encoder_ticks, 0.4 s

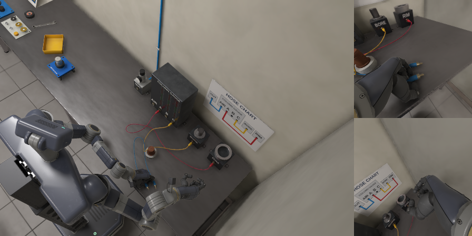R joints 63 62 -5 112 45 -106 70, 438 -462 397, 78 37 -50, 42 -91 0, 10, tips 17 29 106, 17 65 108, 7 44 74, -10 40 66, -21 39 59. L joints -25 41 -67 83 4 -71 93, 320 -273 -4, -11 -43 -89, -98 21 2, 14, tips 17 -26 106, 18 -67 107, 7 -43 74, -10 -40 66, -21 -39 59. Torso joints 527. Base. Camera 45 -571 1607, 39 27 -88, 71 -69 10
2770,2754,1987,3324,2559,843,2842,10,17,29,106,17,65,108,7,44,74,-10,40,66,-21,39,59,1768,2510,1281,2994,2091,1245,3104,14,17,-26,106,18,-67,107,7,-43,74,-10,-40,66,-21,-39,59,527,0,0,2048

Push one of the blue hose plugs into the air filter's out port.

2770,2755,1987,3323,2559,843,2842,10,17,29,106,17,65,108,7,44,73,-10,40,65,-21,39,59,1766,2510,1281,2990,2093,1245,3105,7,17,-31,106,18,-63,107,7,-43,74,-10,-40,66,-21,-40,59,526,0,0,2048
